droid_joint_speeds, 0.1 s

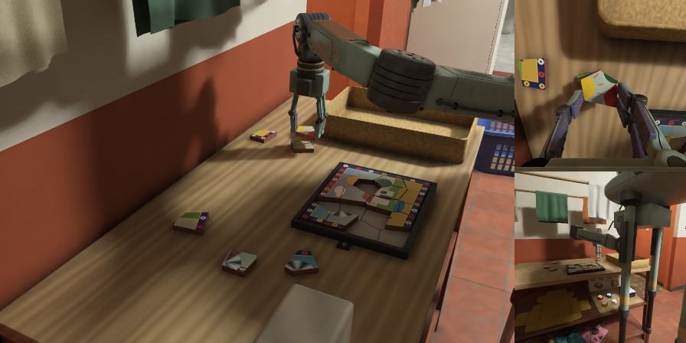R joints -32 103 87 100 77 91 38, 712 -162 64, 1 0 -100, -96 26 -1, 53. Torso joints 554. Base. Camera 647 1018 560, 14 -87 -47, -99 -16 0

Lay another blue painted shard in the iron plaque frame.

[-0.80, -0.02, -0.19, 0.79, -0.05, 0.00, 0.26, 0.60, 0.000, 0.000, 0.000, 0.00]
